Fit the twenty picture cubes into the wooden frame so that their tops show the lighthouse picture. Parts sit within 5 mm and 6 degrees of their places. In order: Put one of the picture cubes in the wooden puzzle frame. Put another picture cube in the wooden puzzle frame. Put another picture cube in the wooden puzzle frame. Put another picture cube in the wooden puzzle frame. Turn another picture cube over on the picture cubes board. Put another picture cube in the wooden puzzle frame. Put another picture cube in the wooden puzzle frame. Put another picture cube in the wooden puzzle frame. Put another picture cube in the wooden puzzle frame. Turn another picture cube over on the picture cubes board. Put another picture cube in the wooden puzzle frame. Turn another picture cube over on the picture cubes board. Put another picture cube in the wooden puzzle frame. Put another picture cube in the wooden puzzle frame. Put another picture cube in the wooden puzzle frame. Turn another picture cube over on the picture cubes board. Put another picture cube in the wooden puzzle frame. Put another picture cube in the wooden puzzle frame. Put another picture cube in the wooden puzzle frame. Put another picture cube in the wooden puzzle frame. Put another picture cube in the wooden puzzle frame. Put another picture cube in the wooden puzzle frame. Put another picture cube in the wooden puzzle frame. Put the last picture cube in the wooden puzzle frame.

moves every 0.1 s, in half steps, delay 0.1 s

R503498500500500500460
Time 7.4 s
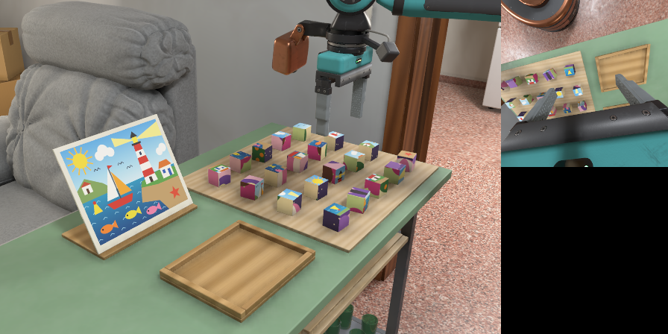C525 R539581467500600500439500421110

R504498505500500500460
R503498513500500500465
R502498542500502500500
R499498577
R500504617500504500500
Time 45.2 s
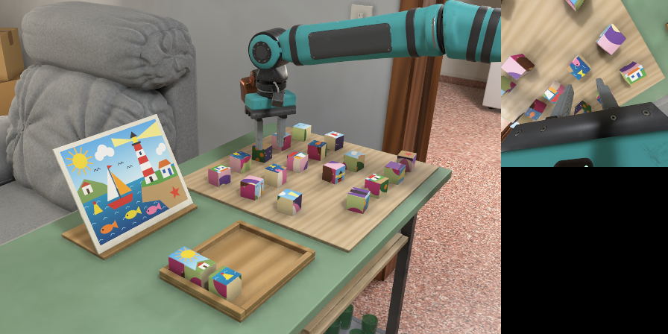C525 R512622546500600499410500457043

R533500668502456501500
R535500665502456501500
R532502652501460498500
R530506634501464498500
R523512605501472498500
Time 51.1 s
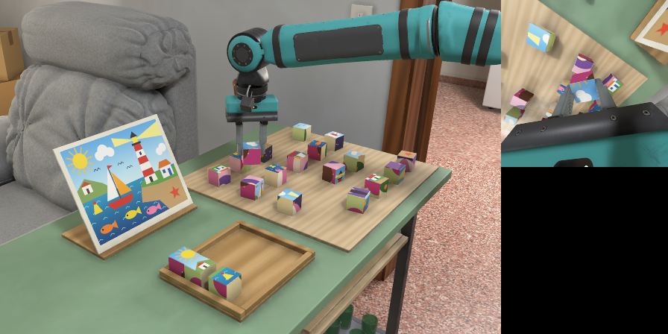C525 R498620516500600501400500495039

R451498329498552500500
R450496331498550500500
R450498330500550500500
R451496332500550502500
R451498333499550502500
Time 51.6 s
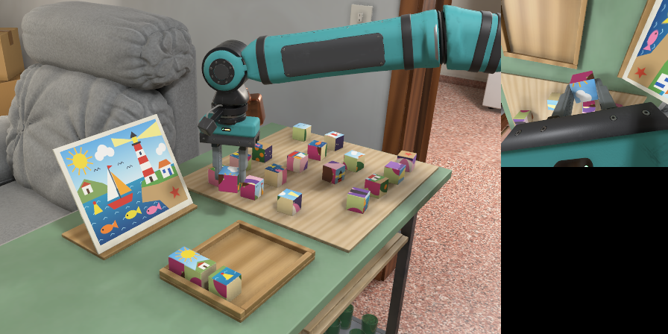C525 R487620482501600501405500530039

R453498341498550501500
R457502356498544501500
R463508378498538501500
R474514409498528501500
R483518440498518501500
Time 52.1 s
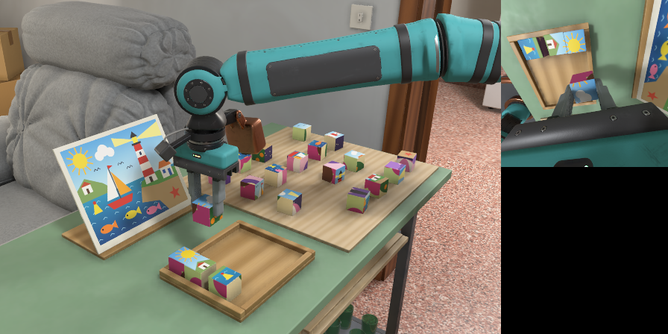C525 R479621454500600501418499557039

R492520467497510500500
R497518485
R499514496
R502510499
R503506500
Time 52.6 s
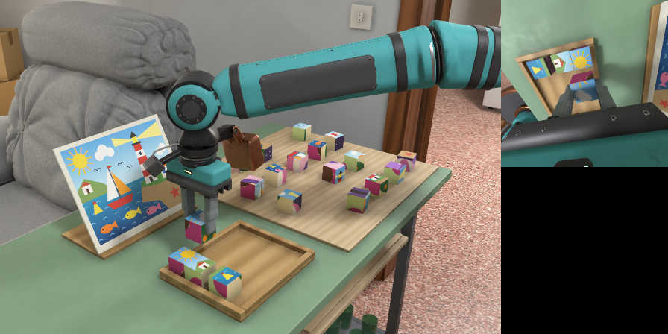C525 R478625450500600500421500561039

hold
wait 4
R504496502
hold
hold
hold
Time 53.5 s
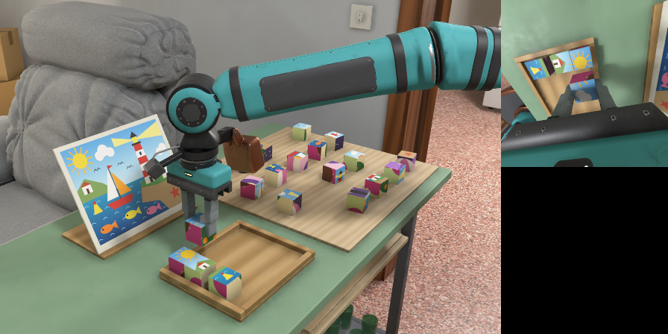C525 R478626450500600500420500561039

hold
R503506500
R503516500
R503536500
R503550500
R503554500
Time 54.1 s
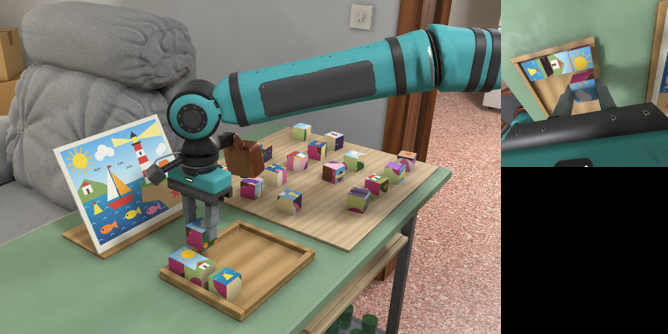C525 R478630450500600500420501561039

R503550500
R500538500
R500526500
R497514500
R497506500
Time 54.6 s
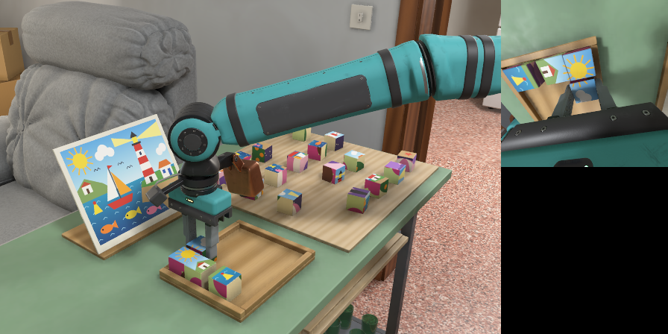C525 R478639450500600500420501561039

hold
R500498500
hold
hold
R503496500501500502510
R503496500501500502504
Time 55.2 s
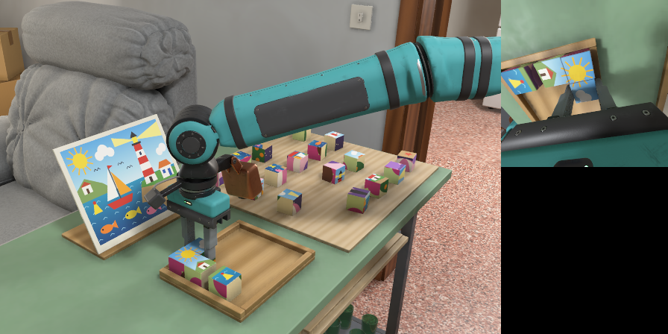C525 R477639450500600500420500561049

R503492500
R502484499
R503462500
R503432500
R507416512503492498500
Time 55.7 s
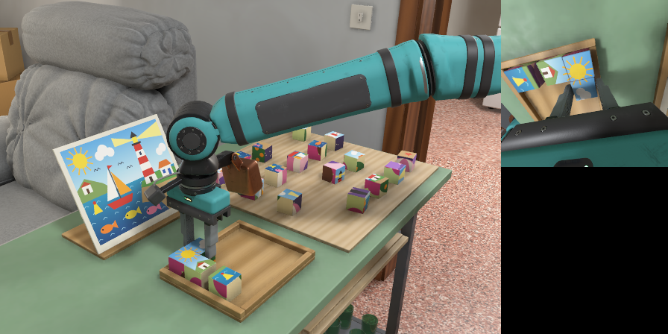C525 R477635450500600500420500561043

R512414529510480493500
R524434562520456487500
R536458599533430484500
R548480633547408485500
R555490654557394489500
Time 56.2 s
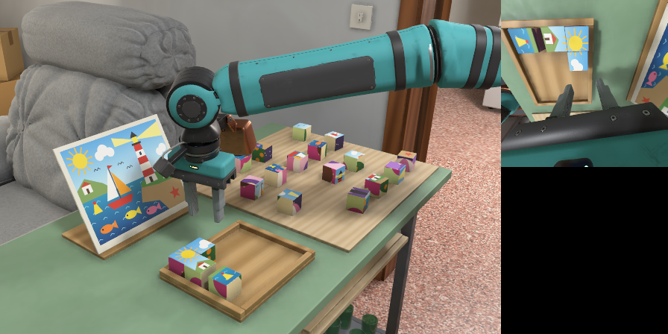C525 R481623464505599516405499531043

R561494663564386496500
R561494667566382505500
R561496667565384514500
R560496661560386524500
R557498647554394530500
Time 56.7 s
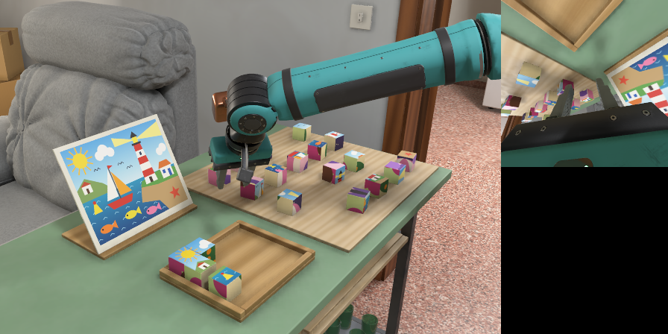C525 R493623497474583549411499454043

R552502628544404534500
R543506603533422531500
R533510574522442527500
R522510549513464518500
R514510528508482512500
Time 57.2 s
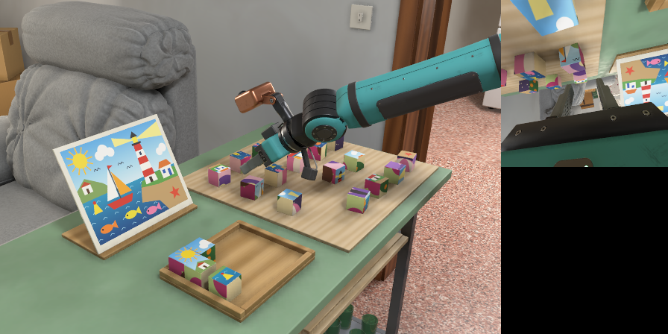C525 R500624517435564541446500416043

R507510512
R504508505
R503506500
hold
hold
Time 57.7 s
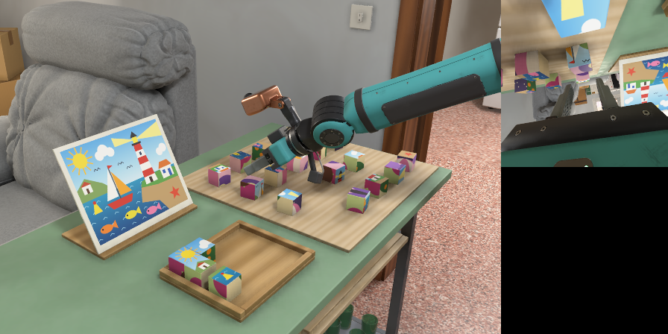C525 R501626519432562540449500414043

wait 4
R500498500
hold
hold
R502498499
hold
hold
R502514499500500500519
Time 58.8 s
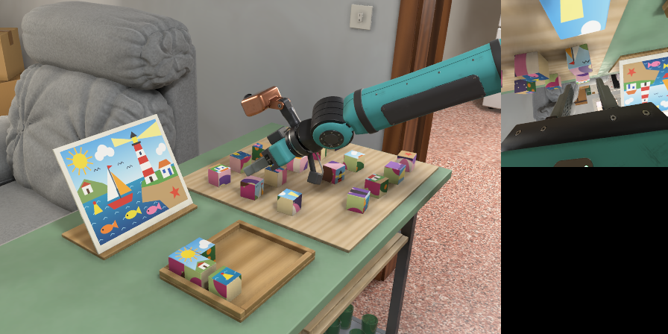C525 R501627519432562540449500414043

R502532499
R502554499
R502564499
R502556499
R502538499
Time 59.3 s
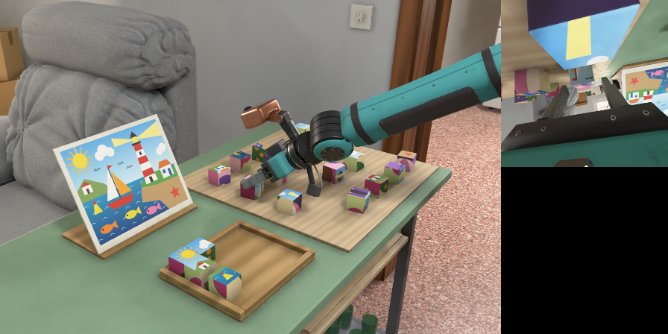C525 R501636519432562540449500414062

R502520499
hold
hold
hold
hold
R503498500500500500472
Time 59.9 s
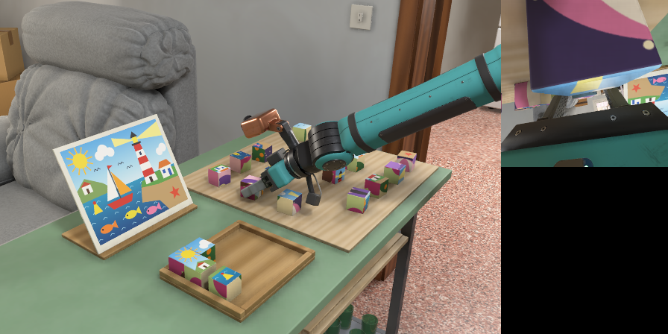C525 R501639518432562540449500414062

hold
hold
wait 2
R502498499500500500493
R502492499500500500504
R502486499
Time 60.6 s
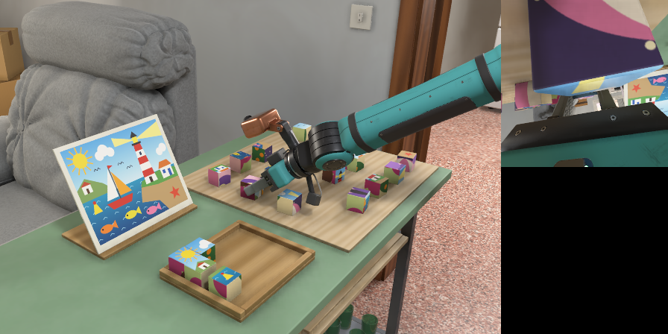C525 R501639519432562540449500414039

R502466499
R506440498499500498500
R516422491494504489500
R530418480486510478500
R549434462475516464500
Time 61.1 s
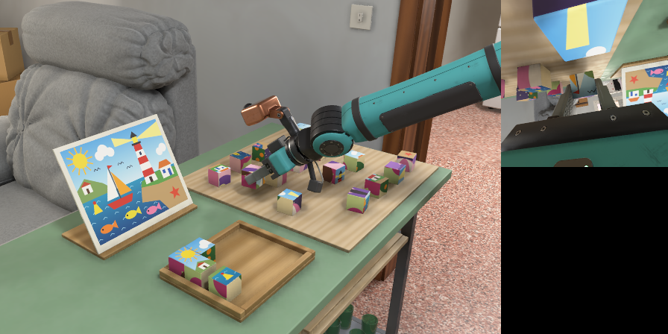C525 R502629518436566540447500415039

R568460447462522448500
R582480436452526438500
R589490429446528433500
R596494427441530432500
R597494428440530433500
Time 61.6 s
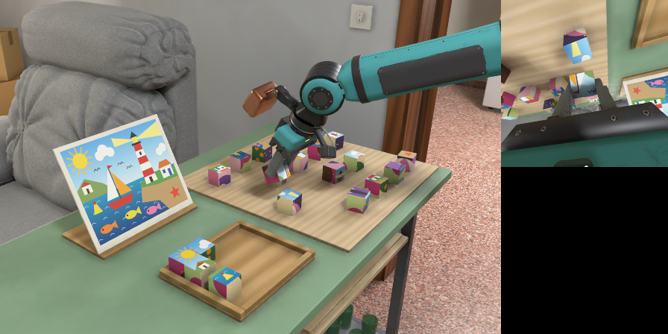C525 R519624505478596519431499427039

R598496428436532436500
R596496428433532440500
R594500431432530444500
R588504436433528449500
R577518446440524457500
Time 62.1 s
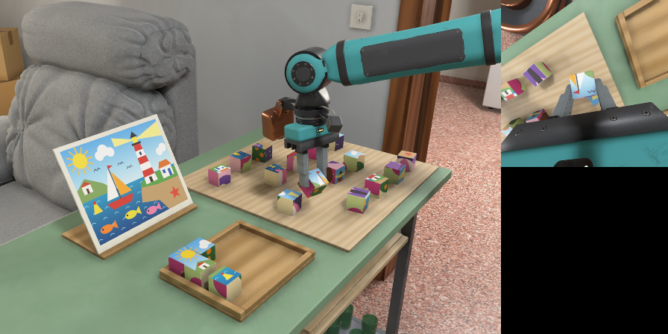C525 R536624492513597480419499442039

R563536457451520465500
R544550470466514475500
R527560482479510485500
R516558491
R508548498
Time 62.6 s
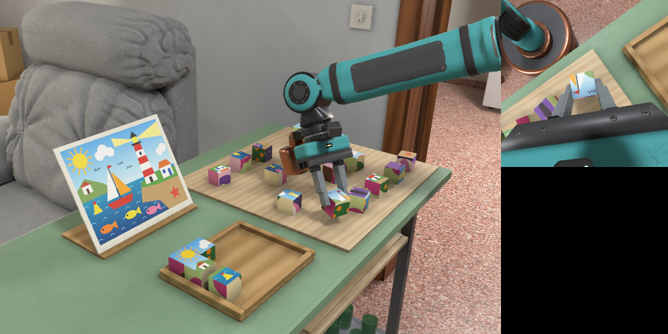C525 R544633486525586455413500450039

R506534499
R502520501
R503510499
hold
hold
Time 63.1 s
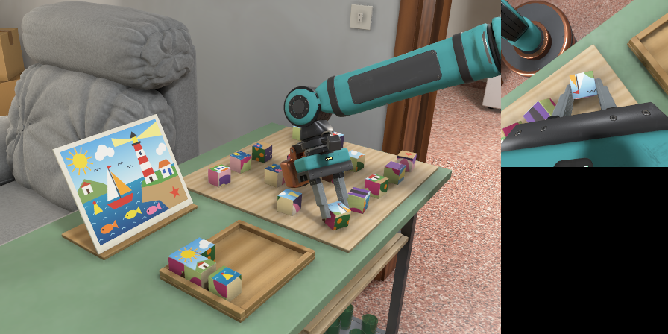C525 R545638486525586455413500451039

hold
R500498500500500500523
hold
hold
hold
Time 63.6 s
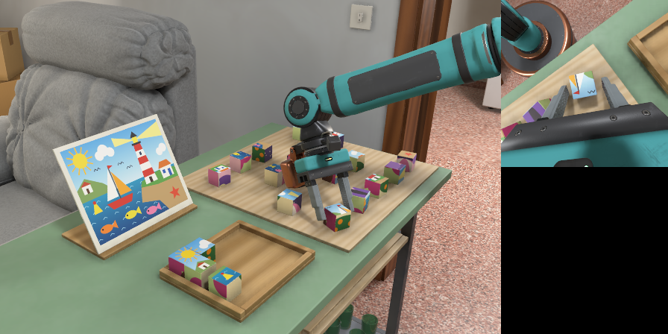C525 R545638486525586455413500451062

hold
R503490499
R503480499
R503460499
R503446499502496501500
R501446498503486502500
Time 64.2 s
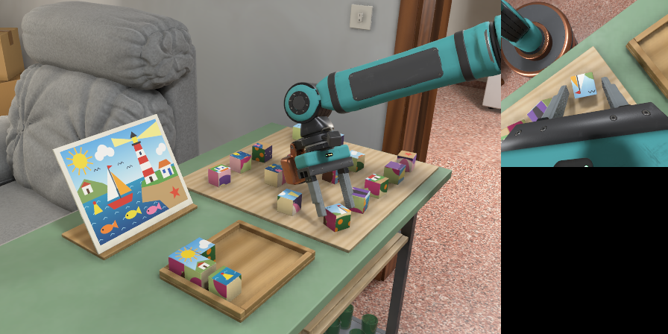C525 R545634486525586455413500451062

R501458498508472506500
R501476498514448512500
R502488501520424517500
R502492501522406524500
R501496501520396530500
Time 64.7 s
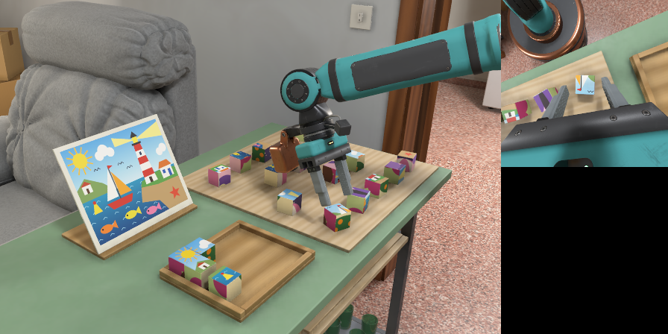C525 R545629486531592475437499422062

R503496500517392534500
R503496501512390536500
R503498501507392538500
R502498500501394536500
R502498500497406534500
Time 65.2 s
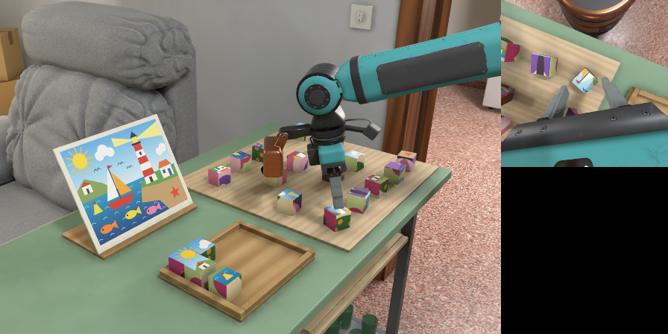C525 R545629486515599500508499400062

R502496500495420528500
R502496500495440521500
R502498501495460513500
R502498501497478507500
hold
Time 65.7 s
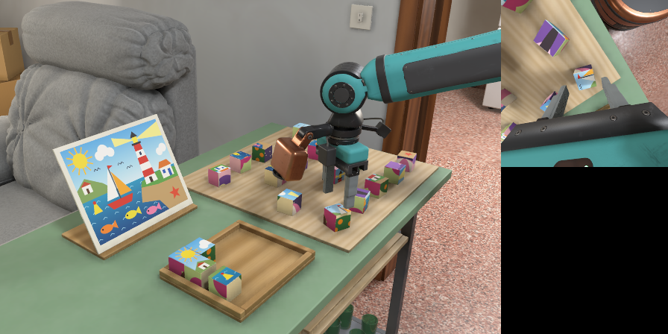C525 R545629486501600501548500412062

hold
R501498498
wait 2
R504512498
R505526496499498502500
R505544496
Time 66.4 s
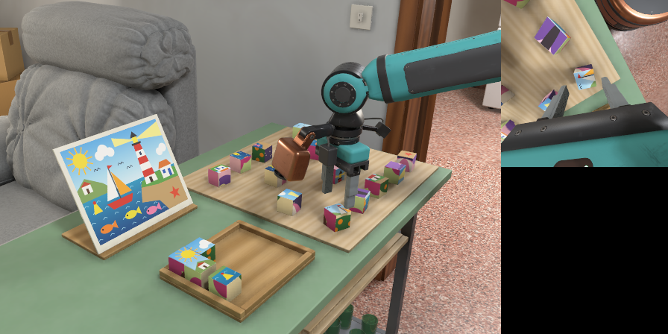C525 R545630486500600500549500413062

R504554498
R504548498
R503532499
R503516499
hold
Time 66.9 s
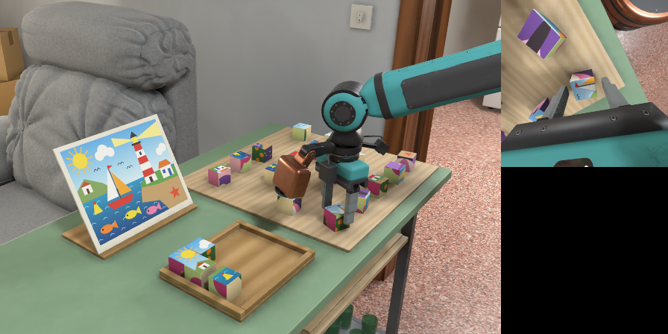C525 R545639485500600500550500413062

hold
hold
hold
R503498499500500500472
hold
hold
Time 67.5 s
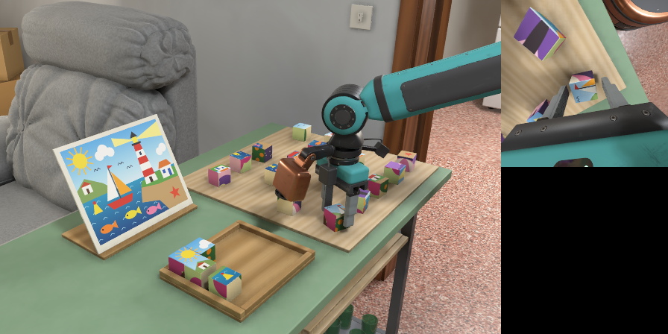C525 R545639485500600500550500413047

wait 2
R501496498500500500493
R501496498500500500504
hold
R502492501
R502484501
R500462500
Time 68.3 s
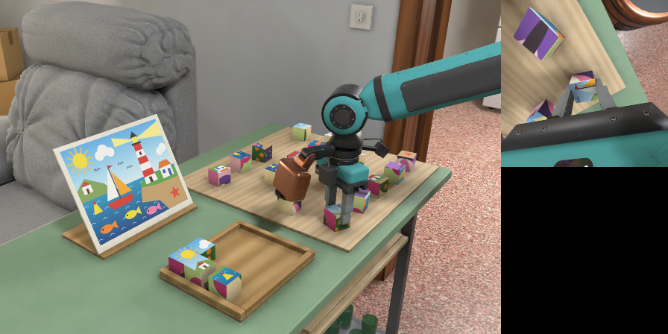C525 R545639485500600500550500413039

R498432496500498500500
R485410487500496500500
R462402469500492500500
R435418448500486500500
R408444428500482500500
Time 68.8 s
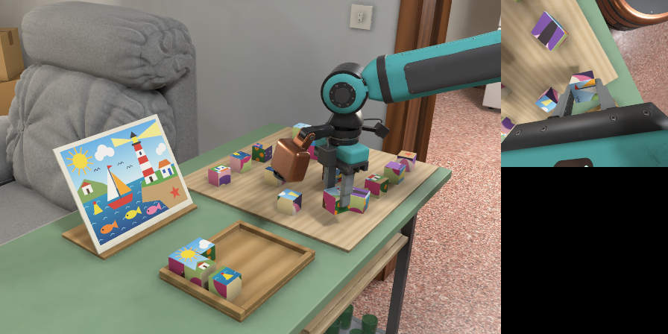C525 R542625483500600500552500415039

R387470413500478500500
R376488405498476499500
R372496401498474499500
R373498400497474500500
R373498400499474502500
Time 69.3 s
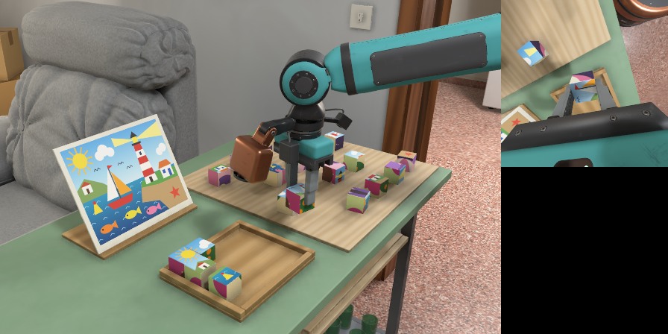C525 R518620465501600500565500424039

R375498402499474501500
R382502409499476501500
R397508419499480501500
R418514436499484501500
R444518456498488501500
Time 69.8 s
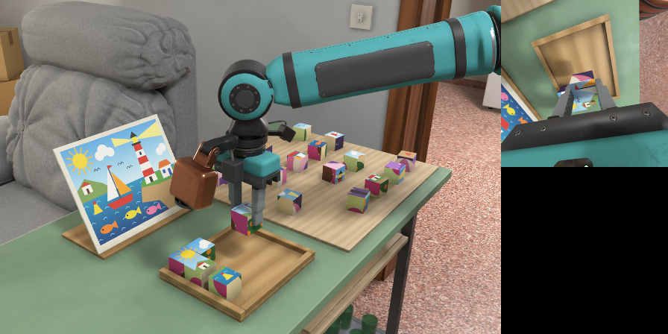C525 R494620447501600500577500436039

R467520473
R484520487
R495516494
R500512500
R503508500
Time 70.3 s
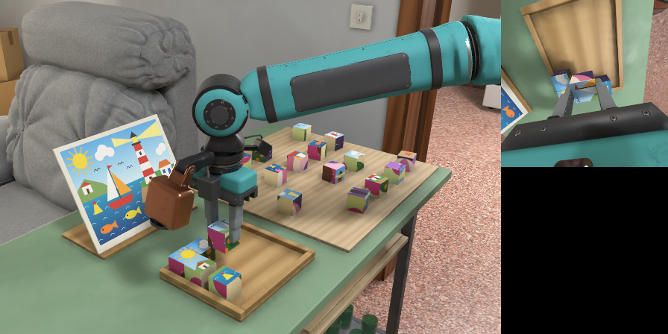C525 R488624442500600500579500439039

R503504500
hold
hold
hold
R503506500
R503518500
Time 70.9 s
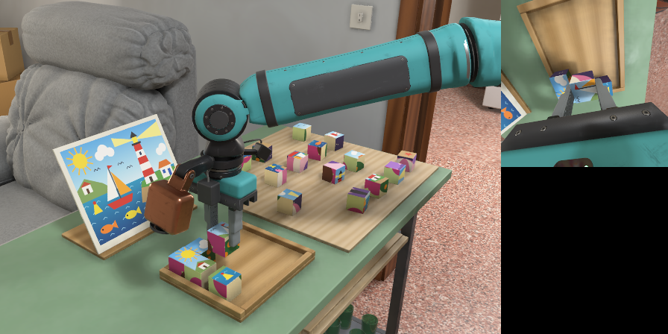C525 R488626442500600500579500439039

R501536502
R501550502
R501554502
R503550500
R503538500
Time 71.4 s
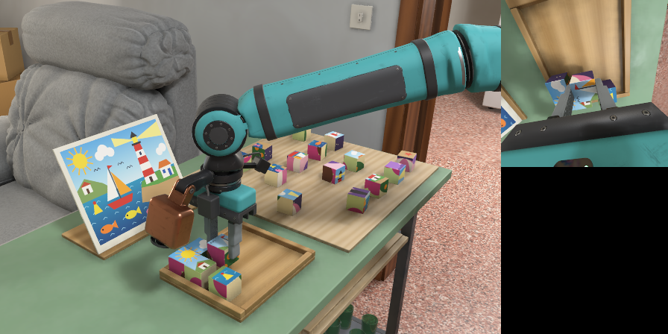C525 R488634442501600500579499439039

R500526500
R499514498
R497504500
hold
R500498500
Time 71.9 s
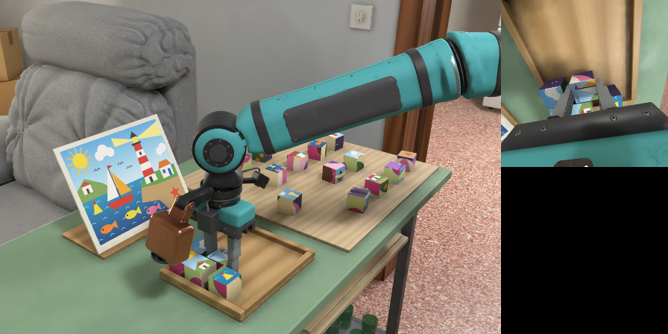C525 R488639442500600500579500439039

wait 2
R503496500500500500510
R503496500500500500504
R503492500
R503484500
R503462500
R501432502
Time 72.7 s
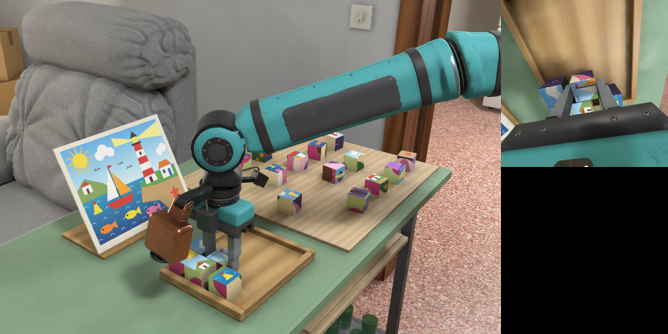C525 R488637442500600500579499439043

R507416512
R513414530
R527432565
R539458604500498500500
R553480638
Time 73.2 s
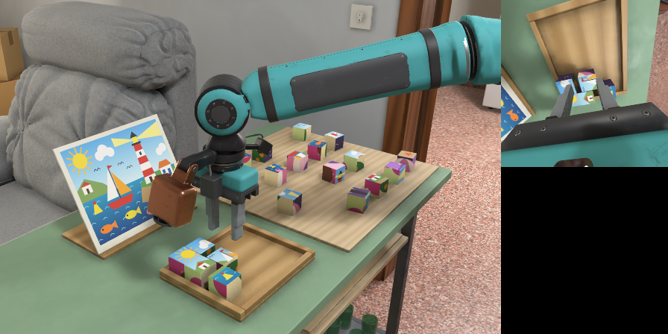C525 R490623451500600500579500439043

R562492659
R565494669
R569496674
R567496675
R568498677503498500500
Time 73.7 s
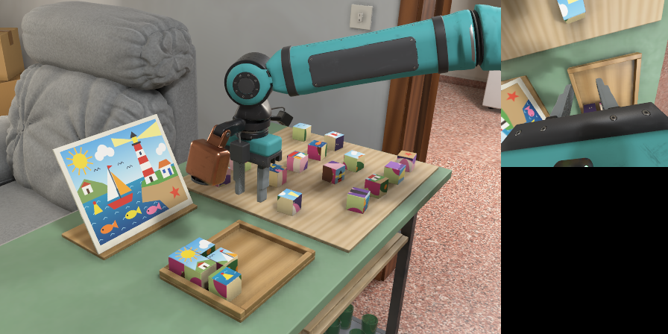C525 R503622483500600499580499440043

R568498677
R568500677
R570498677
R570498678
R568498676
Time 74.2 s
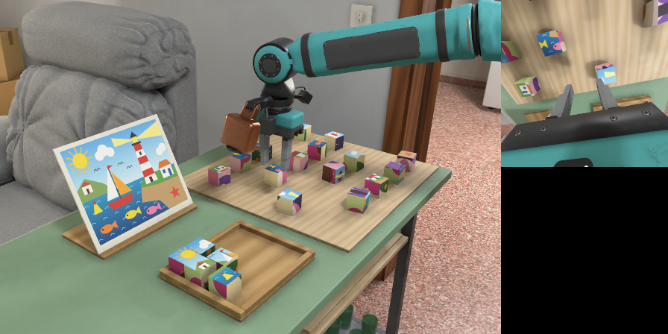C525 R516622519500600499580500440043

R568500672502498499500
R562502661
R556506643
R544512614
R532518581
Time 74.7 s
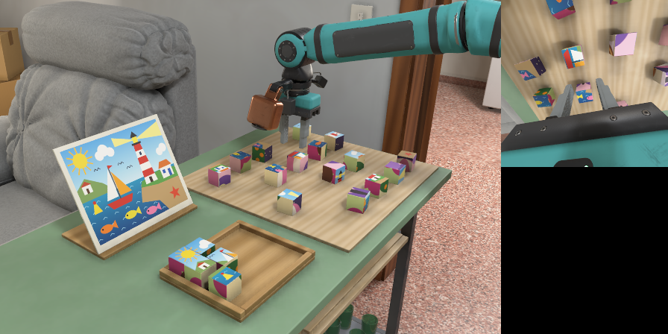C525 R527624549500600499581499441043

R520520547
R510522525
R504518509
R501514502
R502508499
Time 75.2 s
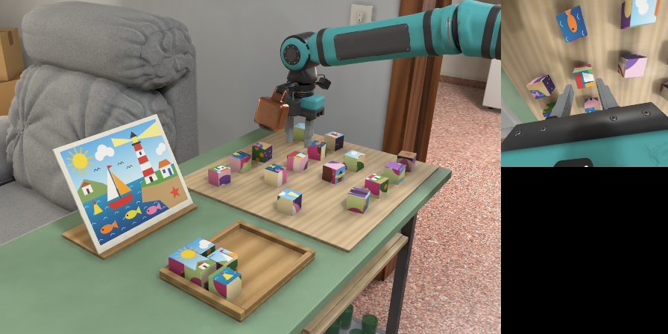C525 R530628556500600500581500441043

R502504499
hold
hold
hold
R502512499500500500519
R502526499
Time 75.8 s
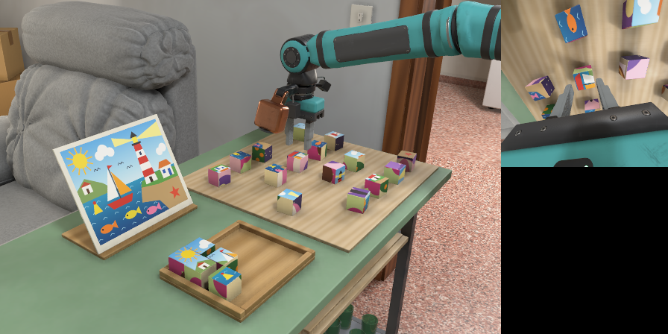C525 R530629556500600500581500441043

R502544499
R502554499
R500548497
R500532497
R500516497
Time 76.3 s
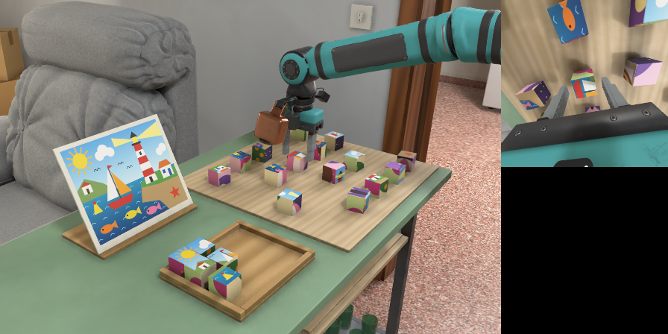C525 R530638556501600500581499441062

hold
hold
R502498499
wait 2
R502498499501500502472
hold
